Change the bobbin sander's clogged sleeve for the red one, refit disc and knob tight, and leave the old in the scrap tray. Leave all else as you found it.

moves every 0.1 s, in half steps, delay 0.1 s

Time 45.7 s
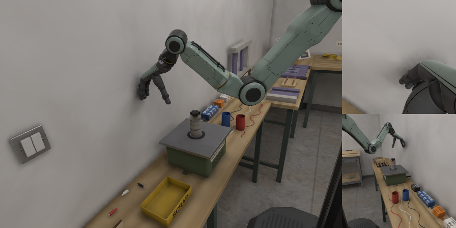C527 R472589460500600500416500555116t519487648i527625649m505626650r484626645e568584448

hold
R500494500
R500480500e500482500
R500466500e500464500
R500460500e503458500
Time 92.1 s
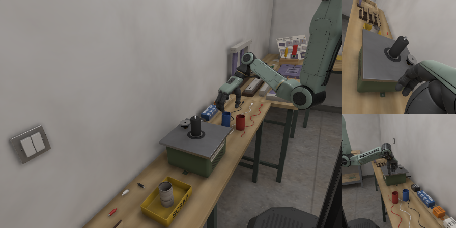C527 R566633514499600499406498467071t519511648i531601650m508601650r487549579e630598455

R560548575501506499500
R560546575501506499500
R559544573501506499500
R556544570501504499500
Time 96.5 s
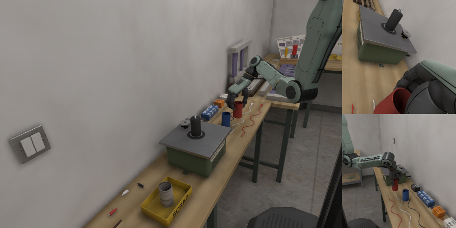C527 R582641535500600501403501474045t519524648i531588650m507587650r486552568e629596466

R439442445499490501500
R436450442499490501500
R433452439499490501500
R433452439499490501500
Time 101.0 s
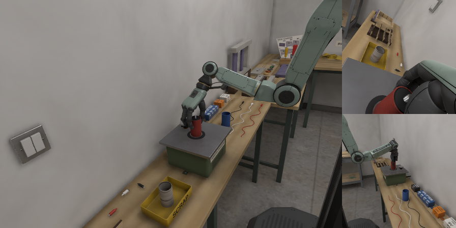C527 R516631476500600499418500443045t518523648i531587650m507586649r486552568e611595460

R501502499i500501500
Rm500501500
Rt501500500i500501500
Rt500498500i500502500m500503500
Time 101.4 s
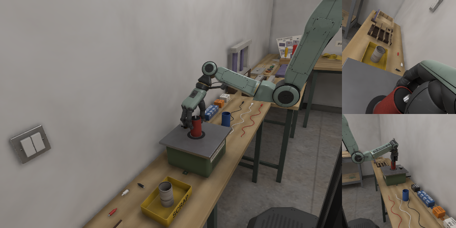C527 R516631476501600499418500443049t518521648i531590650m507588649r486552568e611595460

Rt501494500i500507500m500507500r500499503
R500500500t501490500i499511500m501512501r501498507
R494496514t501491500i499510500m501512501r501497508
R485492530m501507500r501498508
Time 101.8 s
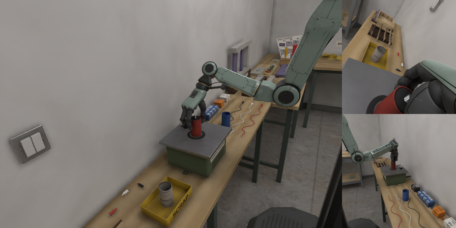C527 R516631476501600499418500443065t519514649i531598650m507598650r486550573e611595460

R474488548501500501500t500498500r500499505
R466486561
R465484565
R466484561r500500501
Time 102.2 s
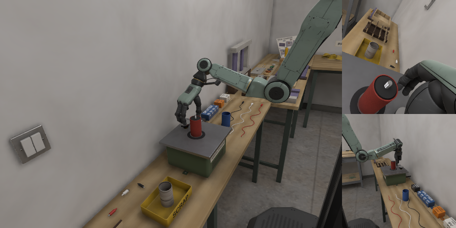C527 R510629487500600499418500443073t519510649i530602650m508602649r487548579e605592465

R475488547
R485492530501500501500
R494496514
R497498503
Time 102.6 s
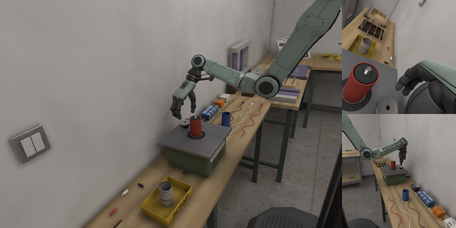C527 R505626496500600500418500443073t519510649i530602650m508602649r487548580e597588472

hold
hold
hold
Rt500498501i499503501m500494499
Rt500491501i496511501m499475488
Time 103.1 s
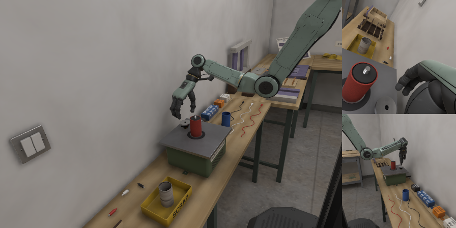C527 R505626496500600500418500443073t519510649i530602650m508602649r487548580e597588472

Rt500483500i493518499m499459467
Rt501481499i493518498m500460449
Rt501486498i493512497m503476459
Rm502492476
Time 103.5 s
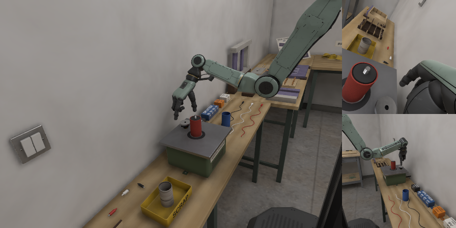C527 R505626496500600500418500443079t519491649i523623649m508556607r487548580e597588472

Rm500497492
Rm500500494
hold
hold
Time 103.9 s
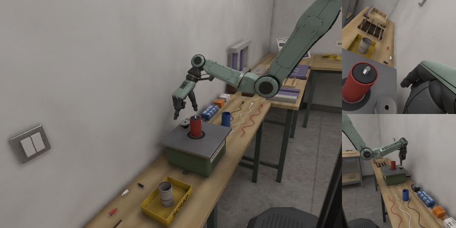C527 R505626496500600500418500443080t520487648i520620650m508552591r487548580e597588472

hold
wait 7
R497514494t500507501i500499500
R495528491t500511501i500495500
R493540490t500513501i500493500
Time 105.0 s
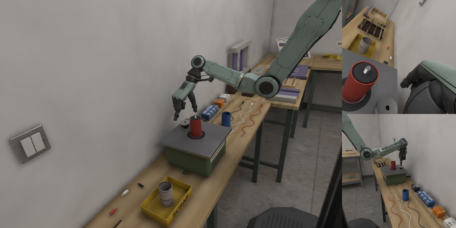C527 R504629495500600500418500443075t520491648i520617651m508553590r487548580e597588472

R495544491t499511500i499495498
R497540494t500511500i500497498
R499528499t500510500i500496499
R500514500t500505500i500495500
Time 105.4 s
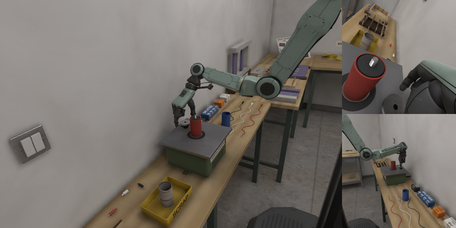C527 R503637494500600500418500443056t520506649i519609650m508553590r487548580e598589471

Rt500504500i500495500
Ri500495500
Rt499500500i500499500
Rt500508500i500492500m500500498r500500499
Rt500501500i500499500m499500500r500500501
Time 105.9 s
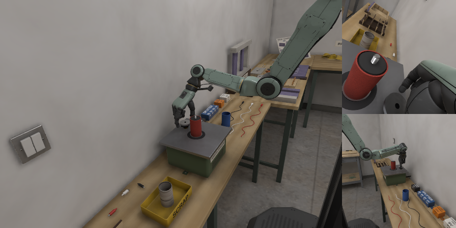C527 R503638494500600500418500443048t520511649i520603650m508553590r487548580e598589470

Rt500503500i500496500m500500501r500500501
Rt500504500i500495500m500500501
Rt500508500i500491500
Rt500511500i500489500r500500499
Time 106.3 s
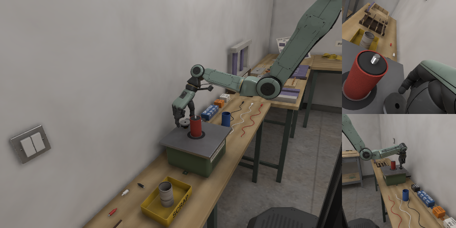C527 R503638494500600500418500443041t519515649i520598650m508553590r487548580e598589470

Rt500501500i500498500
Rt500506499i500494499m500500498r500500498
Rt501512498i502488498m500500496r500500496
R500496500t501520496i502480496
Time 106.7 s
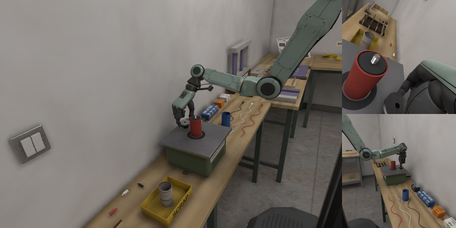C527 R503638494500600500418500443030t519522649i520590650m508553588r487548579e598589470

R500480500m500500496r500500496
R500460500t501519496i502481496m500500496r500500497
R500434500m500500496r500500497
R501416499m500500496r500501497
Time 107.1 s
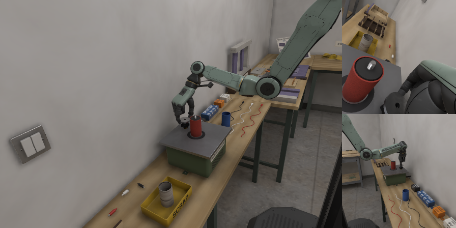C527 R503633494500600500418500443028t519524648i519589650m508553583r487548574e598589471

R511418485m500500496r500501497
R520432468
R530460456m500500497r500501497
R533484450
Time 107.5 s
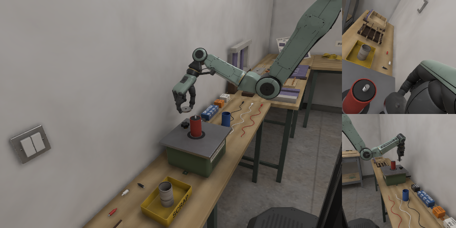C527 R506616489499600500418500443028t519524648i519589650m508553579r487549571e597589470

R535500449m500501498r500501498
R533500450m500501498r500501498
R527500459
R521500467
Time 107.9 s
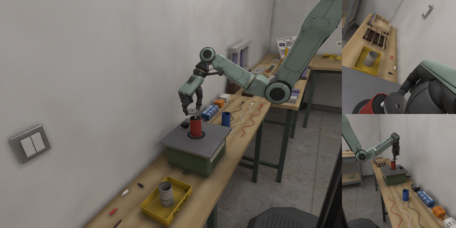C527 R514616478500600500418500443029t519524648i519589650m508554576r487551568e605593464

R512500481
hold
hold
hold
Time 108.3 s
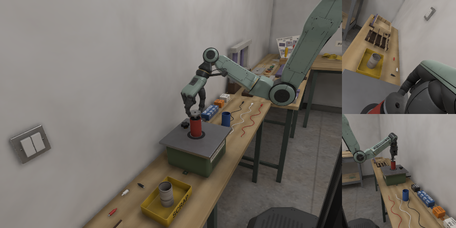C527 R516616475500600500418500443029t519524648i519589650m508554576r487551567e608594461

hold
R501506501
R501512501
R501512501
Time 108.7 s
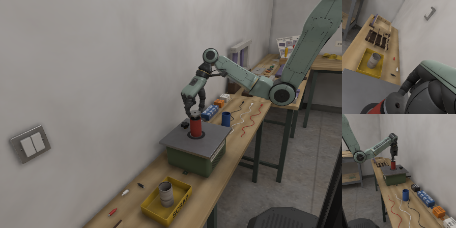C527 R516617475500600500418500443029t519524648i519589650m508554576r487551567e608594461

R500508500
hold
R501500499
hold
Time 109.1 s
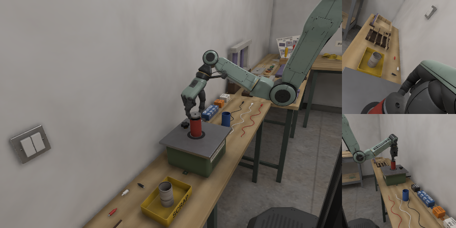C527 R516618475500600500418500443029t519524648i519589650m508554576r487551567e609594461

hold
R500506500
R500512500
R500514500
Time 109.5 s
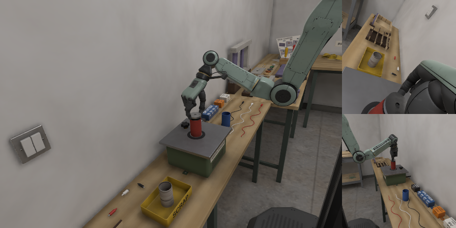C527 R516620475500600500418500443029t519524648i519589650m508554576r487551567e609594461

R500512500
R500508500
hold
hold
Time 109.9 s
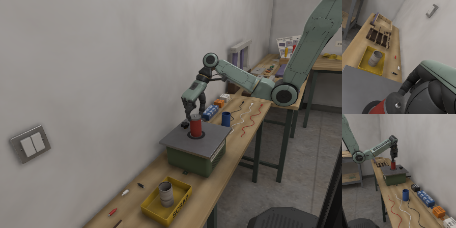C527 R516621475500600500418500443028t519524648i519589650m508554576r487551567e610594461

Rt501509499i502490499
Rt500499500i500499500
Ri500501500
hold
Rt500499500i500501500
